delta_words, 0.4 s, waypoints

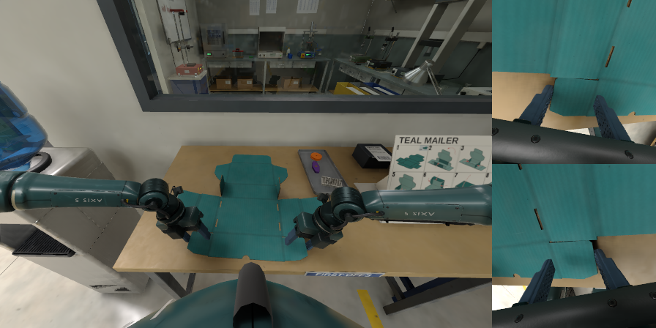R 159 501 226, -32 95 2, 95 32 -7, 60. L -153 503 247, 30 95 -2, 95 -31 -5, 61. Base. Head 2 40. Camera 527, 0 64 77, 100 0 0

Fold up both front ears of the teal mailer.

R left 27 up 32 away 2 tipaway 1 tipleft 7 close 31 L right 28 up 32 near 1 tipright 7 close 32 B500500500 E500500
